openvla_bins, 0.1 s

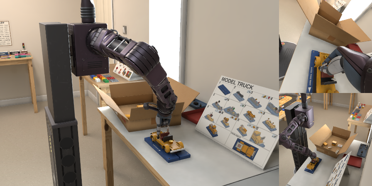R 82 168 1217, -12 97 21, 9 -21 97, 0, tips 12 30 105, 13 47 106, 6 38 53, -9 36 47, -18 35 43. Base. Camera 575, -1 -96 -28

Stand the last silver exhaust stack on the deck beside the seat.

128 126 127 128 128 128 0 128 128 128 128 128 128 128 128 128 128 128 128 128 128 128 128 128 128
